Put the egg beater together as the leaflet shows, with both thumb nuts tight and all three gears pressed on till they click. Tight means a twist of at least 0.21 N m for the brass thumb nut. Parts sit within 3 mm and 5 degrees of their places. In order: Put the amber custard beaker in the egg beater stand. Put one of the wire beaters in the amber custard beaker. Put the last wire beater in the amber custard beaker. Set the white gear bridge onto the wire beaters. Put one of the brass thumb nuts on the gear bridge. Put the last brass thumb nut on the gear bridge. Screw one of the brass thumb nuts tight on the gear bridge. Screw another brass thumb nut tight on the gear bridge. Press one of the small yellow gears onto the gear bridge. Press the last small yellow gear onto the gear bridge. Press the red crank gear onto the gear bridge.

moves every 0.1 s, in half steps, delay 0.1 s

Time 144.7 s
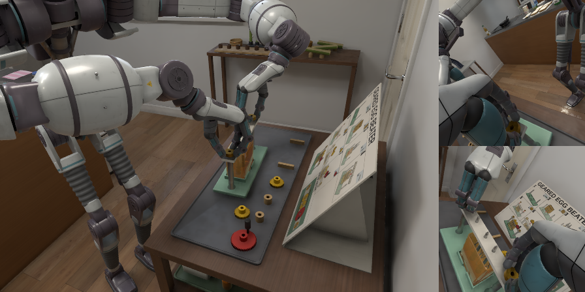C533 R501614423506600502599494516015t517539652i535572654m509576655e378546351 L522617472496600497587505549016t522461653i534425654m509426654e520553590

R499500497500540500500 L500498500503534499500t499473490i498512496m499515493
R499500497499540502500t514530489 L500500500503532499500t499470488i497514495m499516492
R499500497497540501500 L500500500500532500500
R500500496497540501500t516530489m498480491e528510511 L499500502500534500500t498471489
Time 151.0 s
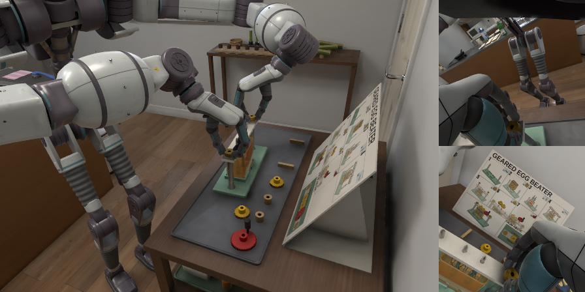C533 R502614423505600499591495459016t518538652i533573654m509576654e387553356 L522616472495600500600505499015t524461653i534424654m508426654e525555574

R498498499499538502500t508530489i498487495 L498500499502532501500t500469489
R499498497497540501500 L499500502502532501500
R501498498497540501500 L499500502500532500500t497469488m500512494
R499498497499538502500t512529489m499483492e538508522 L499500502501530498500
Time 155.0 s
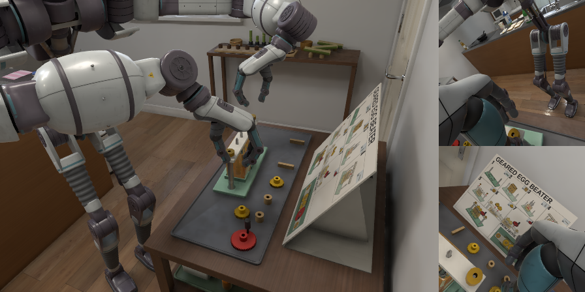C533 R506610406503600499599497485029t521534653i534583655m509583654e378550351 L523605478497600502594502533035t521470653i534414655m509414655e522549587

R505540476502462501500 L506492516500462500500
R505540480502462501500 L506492516499462497500
R504542486501462498500e497506501 L506494516499462497500
R503546488501462498500 L505494518498462499500
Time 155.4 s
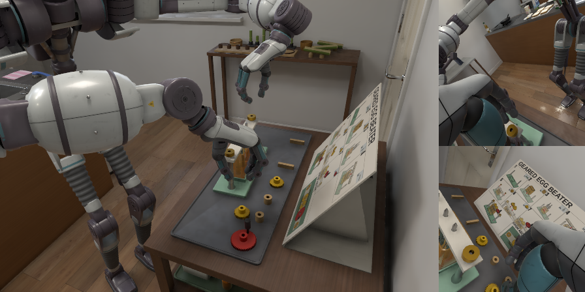C533 R507618401503600500599497513029t521534653i534583655m509583654e375551351 L524603481497600502582501558035t521470653i534414655m509414655e517546597

R502546490503462499500 L505492518500464500500
R501546494502462501500 L505494518500464500500
R500542496500464500500 L506494516498462499500
R502536496501468498500 L506494516498462499500
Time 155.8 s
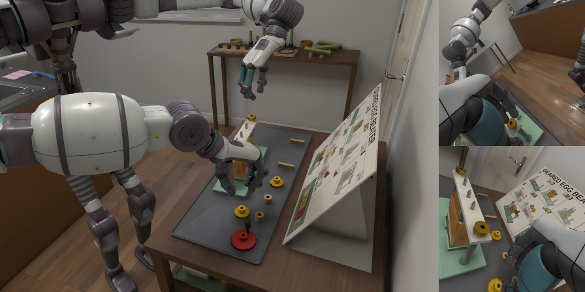C533 R507628400503600502591496540029t521534653i534583655m509583654e376555352 L526602485498600501563500578035t521470653i534414655m509414655e512543607

R500522500501480498500 L505494518501462498500
R500508500 L503494517501464498500
L504494515498464499500
L506496516498462499500
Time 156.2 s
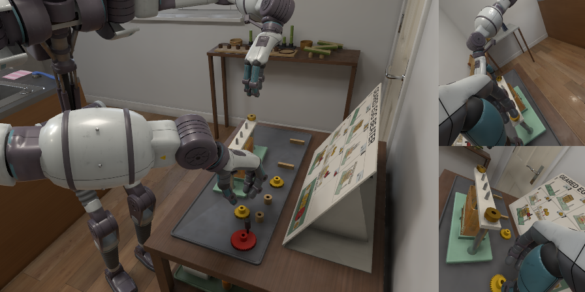C533 R508633399504600502584495554029t521534653i534583655m509583654e377560353 L527600488498600501539499592035t521470653i534414655m509414655e506540615

L506494516499462497500
L505494518501462498500
L505496518500462500500
L506498516498464499500
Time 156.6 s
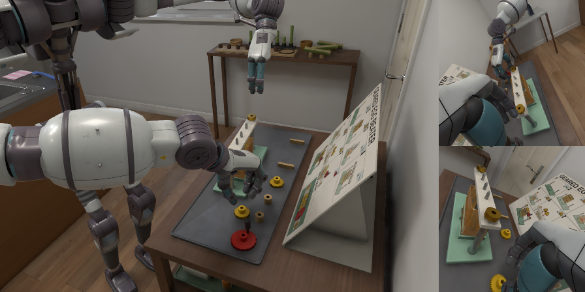C533 R508633399504600502584495554029t521534653i534583655m509583654e377560353 L528599492499600501508499600035t521470653i534414655m509414655e498536624

L506498516499464497500
L507498519499462497500
L505500518499462497500
L506504516500464500500
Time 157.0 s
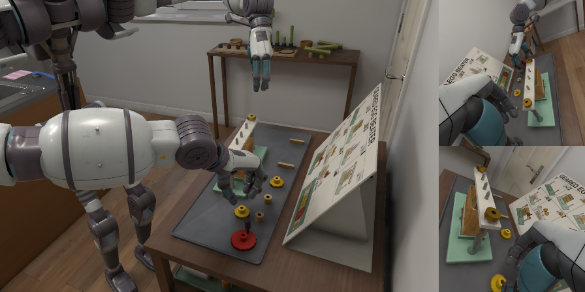C533 R508633399504600502584495554029t521534653i534583655m509583654e377560353 L529599496499600500484500599035t521470653i534414655m509414655e494534628

L504508511500468500500
L503510508501474498500
L501506503501484498500
hold
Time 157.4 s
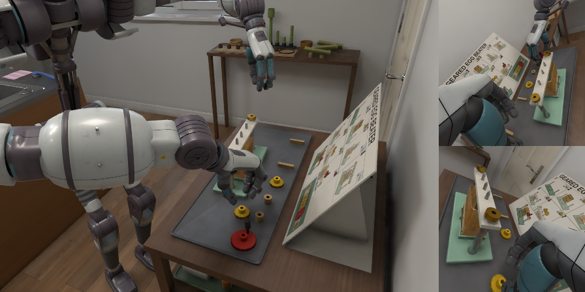C533 R508633399504600502584495554029t521534653i534583655m509583654e377560353 L530600498500600500460500592035t521470653i534414655m509414655e491532631

hold
hold
R498510499
R499524497
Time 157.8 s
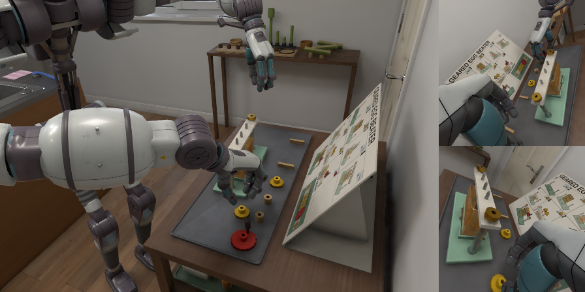C533 R508634399504600502584495554029t521534653i534583655m509583654e377560353 L530600498500600500459500591035t521470653i534414655m509414655e491532631

R499534497
R499536497t500501500i500498500m500499500e505510504
R498534499t500504500i500495500m500496500e505508504
R499528502i500495500e505510504
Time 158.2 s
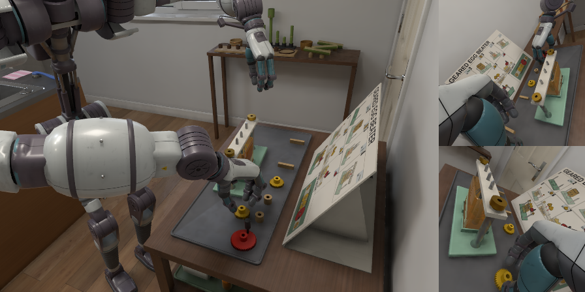C533 R507640399504600502584495554028t521534653i534582655m509582654e377563354 L530600498500600500459500591035t521470653i534414655m509414655e491532631

R499518502t500504500m500496500e503510504
Rm500499500e502504501
R501498498500502500500t500499500
Rt500502500i500498500m500497500
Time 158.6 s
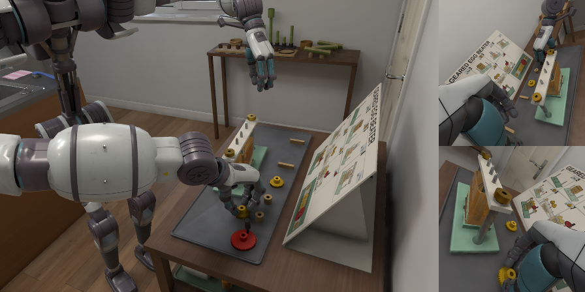C533 R508643399504600502584495554019t521538653i534577655m509578654e378564354 L530600498500600500459500591035t521470653i534414655m509414655e491532631

Rt500503500i500495500m500496500
Ri500495500m500495500
Rt500504500i500494500m500495500
Ri500494500m500495500
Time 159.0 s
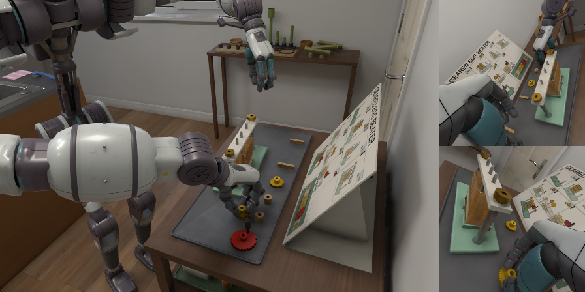C533 R507643399504600502585495553012t522541653i534573655m509574654e378564354 L530600498500600500459500591035t521470653i534414655m509414655e491532631

Rt500499500i500494500m500500501
Rt500503499i499498499m500499499
Rt501509497i499498498m500497498
Rt501511497i499498498
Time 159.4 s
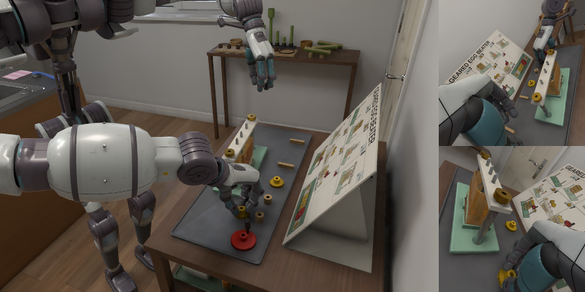C533 R507643399504600502585495553010t521540653i534569655m509572654e378564354 L530600498500600500459500591035t521470653i534414655m509414655e491532631

Rt501508498
Ri499496499
R500500500m499496499
Rt500507498
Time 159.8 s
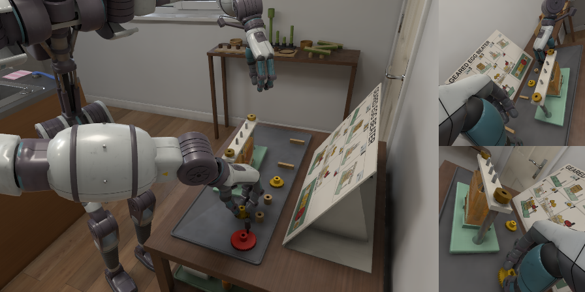C533 R507643399504600502585495553008t522543653i534570655m509572654e378564354 L530600498500600500459500591035t521470653i534414655m509414655e491532631

R500496500t500508498
R500472500i499495498m500496498
R500444500
R500420500500502500500t500509498
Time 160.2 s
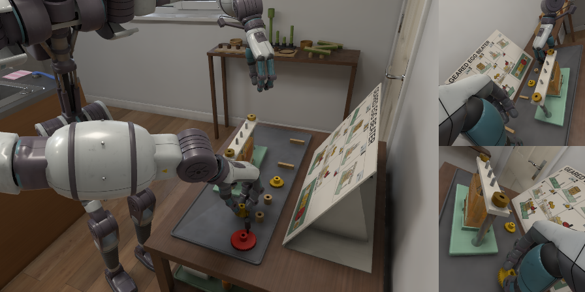C533 R508639399504600502585495553008t522542653i533570655m509572654e377563354 L530600498500600500459500591035t521470653i534414655m509414655e491532631

R500414504499506502500m500496498e497450488
R502404510499514502500t500510497e497438488
R503400521500522500500t501511497i499495498m500495498e498434490
R504406539502528501500e503436493
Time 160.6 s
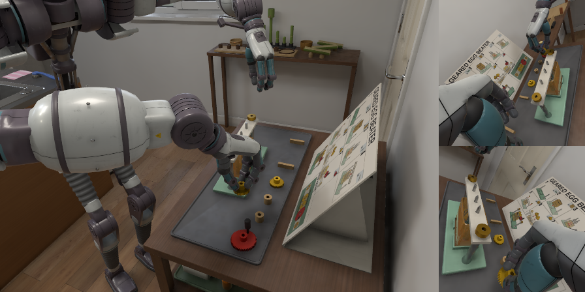C533 R508617401504600502589496545008t522543653i533570654m509572654e376549351 L530600498500600500459500591035t521470653i534414655m509414655e491532631

R503420559502528501500i499494498
R504440580499528502500t500510497
R508452595498528499500
R508476605500528500500
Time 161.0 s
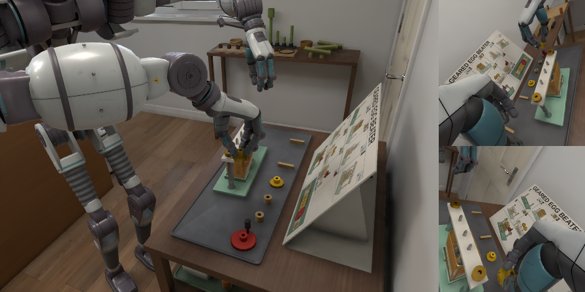C533 R508604417504600501597496525008t522543653i534570654m509572654e382540352 L530600498500600500459500591035t521470653i534414655m509414655e491532631

R508488605500528500500e562494527
R508496605500528500500e570500533
R507500601500526500500e573506537
R504514584500522500500e563518534
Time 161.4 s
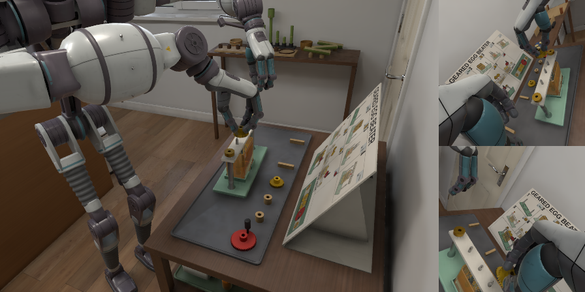C533 R510602439504600501600496505008t522543653i534570654m509572654e396541358 L530600498500600500459500591035t521470653i534414655m509414655e491532631

R503518559498518499500e547516527
R502514529
hold
hold
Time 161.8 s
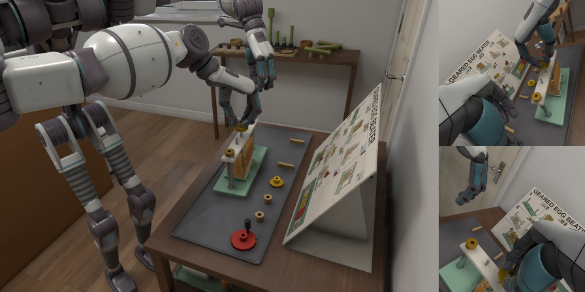C533 R510605447504600500600496497008t522543653i534570654m509572654e402543362 L530600498500600500459500591035t521470653i534414655m509414655e491532631

L500500500
R499502502
R501506503
R501512503
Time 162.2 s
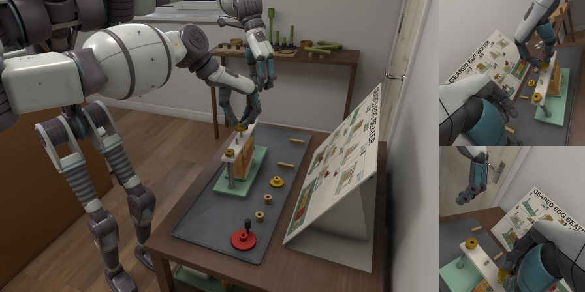C533 R510605447504600500600496497008t522543653i534570654m509572654e402543362 L530600498500600500459500591035t521470653i534414655m509414655e491532631

R500514500
R500516500
R501518498
R500522500
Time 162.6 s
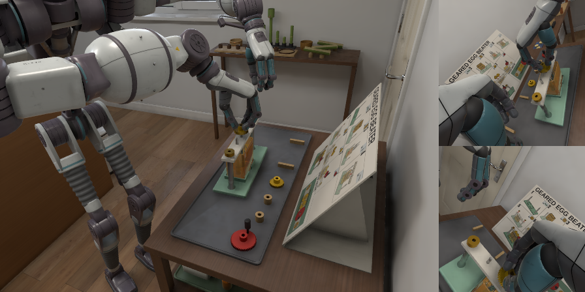C533 R510608447504600500600496497008t522543653i534570654m509572654e402545362 L530600498500600500459500591035t521470653i534414655m509414655e491532631

R500522500
R500522500
R500514500
hold
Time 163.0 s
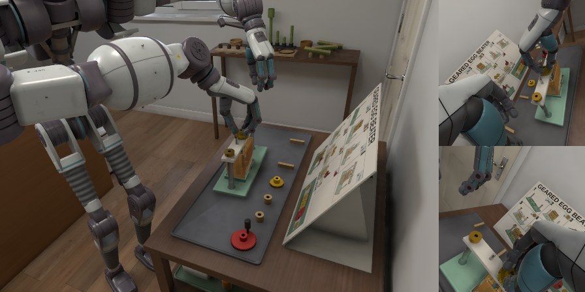C533 R511612447504600500600496497007t522543653i534570654m509572654e402548363 L530600498500600500459500591035t521470653i534414655m509414655e491532631

hold
hold
R500514500
R500522500e502506501
R498528499e501508503
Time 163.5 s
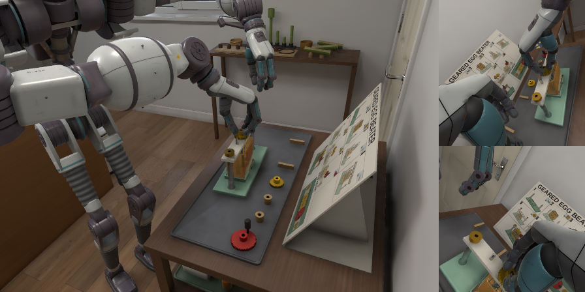C533 R511612447504600500600496497007t522543653i534570654m509571654e402549363 L530600498500600500459500591035t521470653i534414655m509414655e491532631

R499532497
R499534497
hold
hold
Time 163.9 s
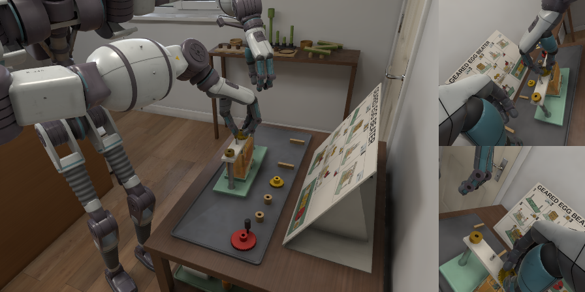C533 R511613447506600500600494497007t521542653i533569654m509571654e402549363 L530600499500600500459500591035t521470653i534414655m509414655e491532631

hold
R499520497
R499508497
R499500497
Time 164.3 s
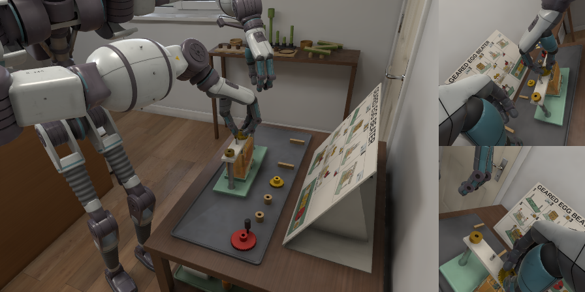C533 R511613447505600500600495497007t521542653i534569654m509571654e402549363 L530600499500600500459500591035t521470653i534414655m509414655e491532631

R499494497
R500492500
hold
hold
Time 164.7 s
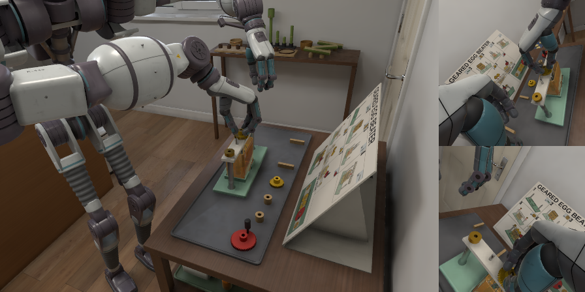C533 R511611447504600500600496497008t521542653i534569654m509571654e402548363 L530600498500600500459500591035t521470653i534414655m509414655e491532631

hold
R500504500
R500508500t501508498i499496499m500496499
Rt500503500i500499500m500499500
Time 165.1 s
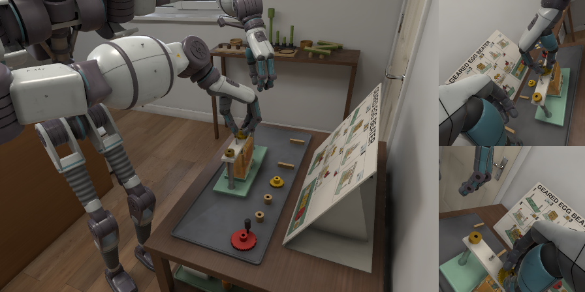C533 R511612447504600500600496497008t521542653i534569654m509571654e402548363 L530600498500600500459500591035t521470653i534414655m509414655e491532631

Rt500499500i500501500m500501500
hold
Rt500499499
Ri500501500m500501500
Rt500497500i500503500m500503500
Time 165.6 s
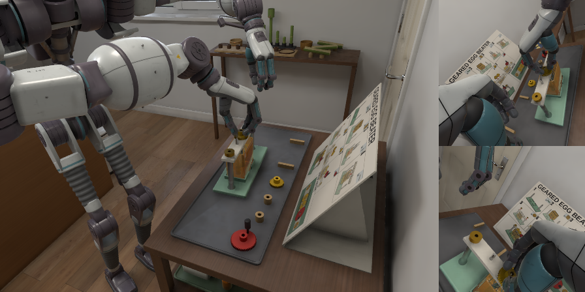C533 R511612447504600500600496497011t521540653i534571655m509573654e402548363 L530600498500600500459500591035t521470653i534414655m509414655e491532631

Rt500493500i500510500m500509500
Rt500491501i500513500m500512500
Ri500510500m500508500
Rt500497500
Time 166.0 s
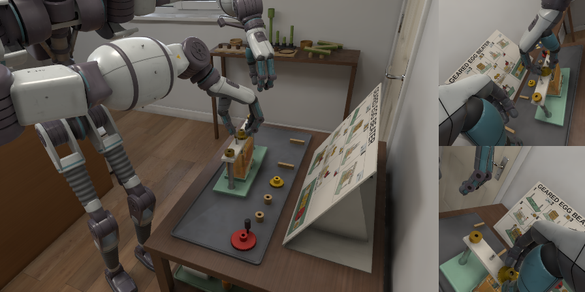C533 R511612447504600500600496497029t521533653i534582654m509583654e402548363 L530600498500600500459500591035t521470653i534414655m509414655e491532631

Ri500501500
hold
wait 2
R501476498t500501500i500499500m500499500e501480498
R504452495t500502500e502466496
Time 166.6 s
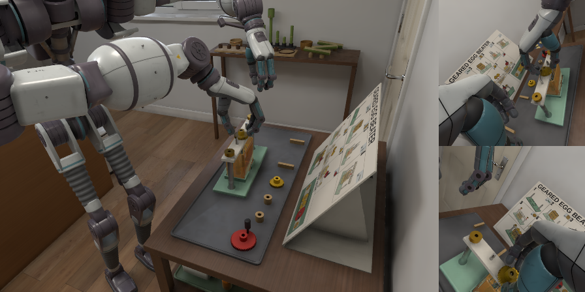C533 R510612447504600500600496497032t521532653i534584654m509584654e402548363 L530600498500600500459500591035t521470653i534414655m509414655e491532631

R525446479t501506499i500497499m500497499e504464500
R549466461t500500501i499500500m499500500e507476503
R567498448t500503500i500498500m500499500e512494508
R571534443t500498501i500501501m500501501e515516510
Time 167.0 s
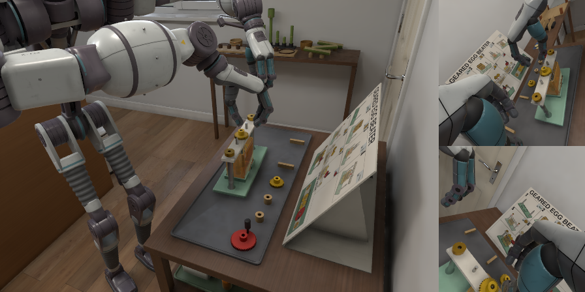C533 R517602442504600500600496497028t522534653i533583654m509582654e403542363 L530600498500600500459500591035t521470653i534414655m509414655e491532631

R568562446t500499500e516534512
R561572451e516542514
R544584463e513550515
R530594474e508556515
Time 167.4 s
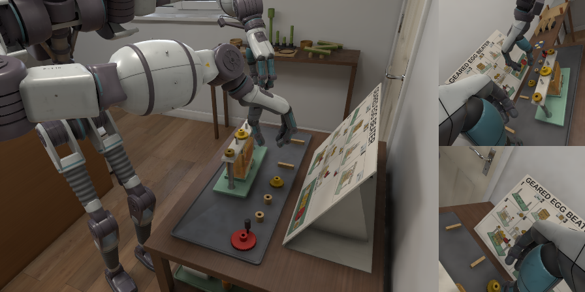C533 R531615431503600500600497497029t521533653i534583655m509583655e407547366 L530600498500600500459500591035t521470653i534414655m509414655e491532631

R518590486e505552513
R508574493e502544510
R501548498e498528504
R498518499501500498500
